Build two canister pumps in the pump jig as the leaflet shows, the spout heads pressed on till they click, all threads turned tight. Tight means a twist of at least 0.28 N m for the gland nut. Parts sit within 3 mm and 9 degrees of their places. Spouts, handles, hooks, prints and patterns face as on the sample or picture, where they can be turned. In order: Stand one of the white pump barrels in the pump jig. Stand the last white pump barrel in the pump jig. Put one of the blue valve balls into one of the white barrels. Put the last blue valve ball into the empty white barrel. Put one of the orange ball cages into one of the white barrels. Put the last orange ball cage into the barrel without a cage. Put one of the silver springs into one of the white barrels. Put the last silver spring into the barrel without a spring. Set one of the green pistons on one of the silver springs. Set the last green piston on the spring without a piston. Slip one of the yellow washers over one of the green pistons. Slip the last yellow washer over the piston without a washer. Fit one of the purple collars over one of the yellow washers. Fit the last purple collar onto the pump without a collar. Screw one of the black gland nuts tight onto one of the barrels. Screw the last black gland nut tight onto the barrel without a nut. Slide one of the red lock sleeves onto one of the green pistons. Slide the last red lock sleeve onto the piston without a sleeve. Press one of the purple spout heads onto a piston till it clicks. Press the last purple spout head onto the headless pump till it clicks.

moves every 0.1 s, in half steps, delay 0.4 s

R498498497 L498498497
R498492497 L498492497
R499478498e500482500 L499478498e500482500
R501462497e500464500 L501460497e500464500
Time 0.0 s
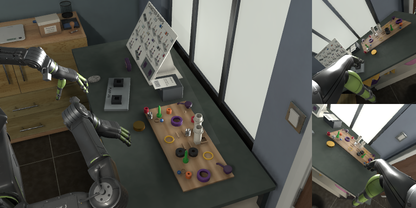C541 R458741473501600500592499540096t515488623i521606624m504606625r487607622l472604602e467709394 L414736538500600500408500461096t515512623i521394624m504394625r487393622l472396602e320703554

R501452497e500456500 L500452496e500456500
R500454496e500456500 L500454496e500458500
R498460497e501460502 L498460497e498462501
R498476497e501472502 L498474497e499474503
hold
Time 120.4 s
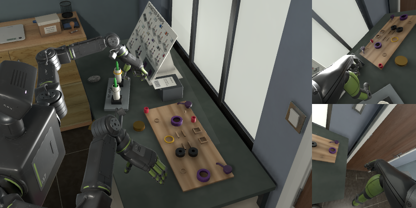C541 R490728431501600500599499485096t515488623i521606624m504606625r487607622l472604602e455696359 L477762592497599489401498510031t516485607i516421608m506456574r490460566l479461560e383722577

L551530410504530495500
L549530411502530496500
L548532414503530498500
L548532414504530495500
L549534411504528495500
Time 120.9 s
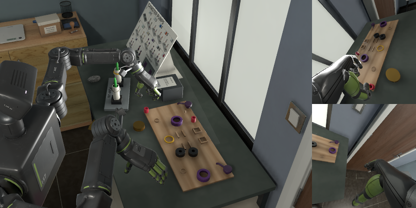C541 R490728431501600500599499485096t515488623i521606624m504606625r487607622l472604602e455696359 L492770567496600494407499538031t516485607i516421608m506456574r490460566l479461560e396721579

L546536415502528496500
L544538419502528496500
L537538430501524494500
L527534448502520496500
L514522470501512497500
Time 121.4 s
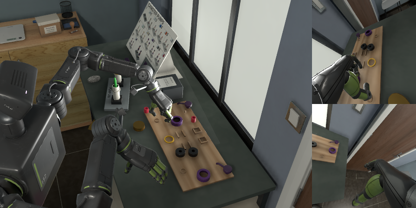C541 R490728431501600500599499485096t515488623i521606624m504606625r487607622l472604602e455696359 L507780544498600498422499562031t516485607i516421608m506456574r490460566l479461560e416720579

L503508489
hold
L497496499
hold
hold
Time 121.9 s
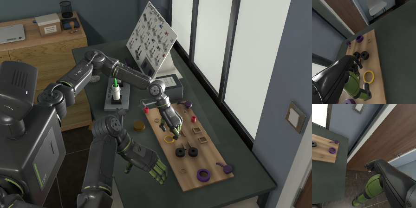C541 R490728431501600500599499485096t515488623i521606624m504606625r487607622l472604602e455696360 L515789530500600500434500575031t516485607i516421608m506456574r490460566l479461560e432721574

L498516497
L496534498
L496534498
L497522499
hold
L499500498
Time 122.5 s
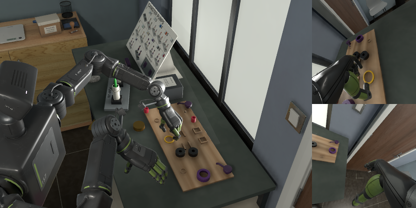C541 R490728431501600500599499485096t515488623i521606624m504606625r487607622l472604602e455696360 L515791530500600500434500575031t516485607i516421608m506456574r490460566l479461560e433721574

hold
Lt501495499i501505499
hold
Li500505500
Lt500496500i500505500
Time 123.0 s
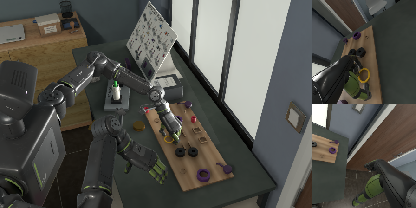C541 R490728431501600500599499485096t515488623i521606624m504606625r487607622l472604602e455696360 L515797530500600500434500575031t516485607i516422608m506456574r490460566l479461560e434723573

Lt499499500i500502500
L496498498t500497499i501503499m500500498r500499498l500499498
L492488502m500500497r500500497l500500497
L487470510t501496499i501504499m500500497r500500497
L474454526498502501500t500496499m500500497r500500497l500500498
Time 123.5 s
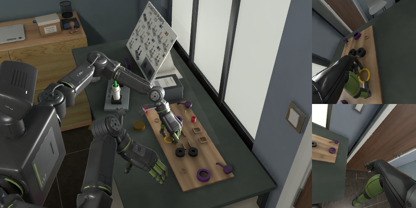C541 R490728431501600500599499485096t515488623i521606624m504606625r487607622l472604602e455696360 L515797530500600500434500575024t517481607i516427608m506456574r490460566l479461560e434723573

L454444547496502505500t500495499i500505499m500500497l501499498
L442442562496500505500i500506498m500500497r500499497l501499498
L436442568496500505500t500493499i500507498m500500497l501499498
L434446569496500505500t500492498i501508497m500500497r500499497l500500498e428498513
Re501504502 L436450568495500508500e434506510
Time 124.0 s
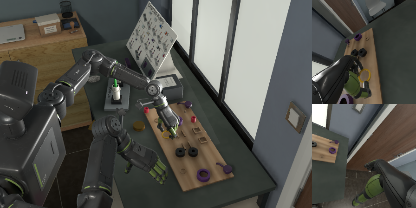C541 R490728431501600500599499485096t515488623i521606624m504606625r487607622l472604602e455696360 L511790535499600499434500576024t517480606i517427608m506456570r490460562l478461556e430721575

L435450570495500508500t501491497i502509497m500499497r500499498l500499498
L435450570496500505500
L432454570497500507500i501509497r500499498l500499498
L434454571497500507500
L434454571494500506500
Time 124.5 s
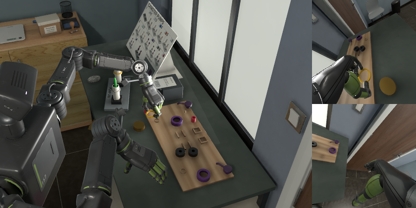C541 R490728431501600500599499485096t515488623i521606624m504606625r487607622l472604602e455696360 L495777551495600495434500575024t516480607i516427608m506456566r490459559l479460553e409720579

L434456571494500506500e470506497
L432458572497500507500e477508497
L432460572497500507500
L434464571497500507500
L439470565497500507500
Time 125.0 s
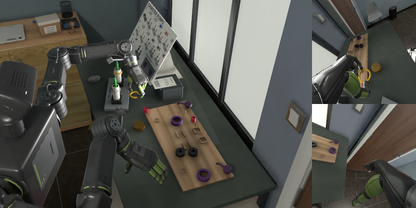C541 R490728431501600500599499485096t515488623i521606624m504606625r487607622l472604602e455696360 L474763573491599490434501575024t517480607i516427608m506455563r490458556l478459551e395721579

L451484554
L463504539499500503500
L479526523
L491542508499500503500
L497548499
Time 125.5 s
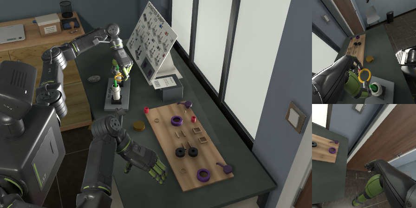C541 R490728431501600500599499485096t515488623i521606624m504606625r487607622l472604602e455696359 L456754592486598487434501575024t517480607i516427608m506455563r490458556l478459551e389721578

L499548498
L499534498
L498514497
hold
Lt499491498m500500499r499499499
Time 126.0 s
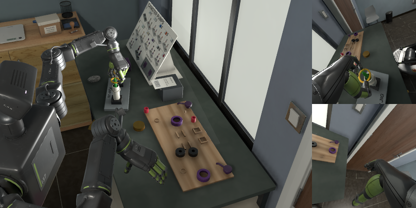C541 R490728431501600500599499485096t515488623i521606624m504606625r487607622l472604602e455696359 L452764596484598486434500575024t517480607i516427608m506455563r490458556l478459551e388722578

hold
L502500499495500503500
L503504498486500511500
L502506496485500514500
L500506496493500507500
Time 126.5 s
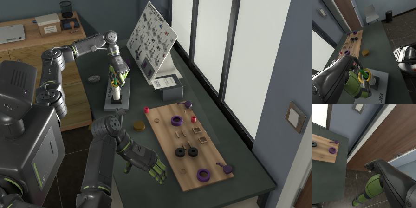C541 R490728431501600500599499485096t515488623i521606624m504606625r487607622l472604602e455696359 L452768596485598486434500575024t517480607i516427608m506455563r490457556l478459551e388722578

L494504494
L491500494
L492500495502500496500
L495502496508500490500
L496504498512500488500
